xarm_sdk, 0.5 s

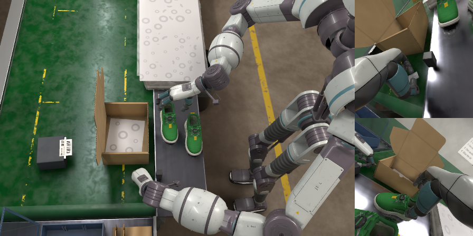R 556 -78 140, 27 1 -96, 96 4 27, 87, tips 21 4 153, 30 112 155, 6 112 154. L 684 233 -3, 1 0 -100, -53 85 0, 7, tips 24 -38 132, 27 -77 133, 9 -54 81. Base. Camera 691 777 1480, -10 -51 -85, -100 5 8
right.set_servo_cartesian([555.6, -78.5, 139.6, 164.6, 0.3, 92.5])
right.set_gripper_position(624)
right.move_thumb(21.4, 4.1, 153.4)
right.move_index(29.6, 112.0, 154.7)
right.move_middle(6.0, 111.9, 154.4)
left.set_servo_cartesian([684.3, 233.2, -3.2, -179.8, 0.5, -147.8])
left.set_gripper_position(50)
left.move_thumb(24.3, -38.3, 131.5)
left.move_index(26.6, -77.3, 132.9)
left.move_middle(8.8, -54.2, 80.9)
base.move(0.0, 0.0, 0.0)

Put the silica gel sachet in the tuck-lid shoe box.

right.set_servo_cartesian([556.0, -78.2, 139.8, 164.6, 0.3, 92.5])
right.set_gripper_position(627)
right.move_thumb(21.4, 3.4, 153.4)
right.move_index(29.6, 111.7, 154.8)
right.move_middle(5.9, 111.7, 154.4)
left.set_servo_cartesian([682.9, 233.8, 14.0, -180.0, 0.5, -147.9])
left.set_gripper_position(2)
left.move_thumb(24.3, -43.0, 131.7)
left.move_index(26.8, -72.0, 133.3)
left.move_middle(8.8, -55.3, 78.7)
base.move(-0.1, 0.0, 0.0)
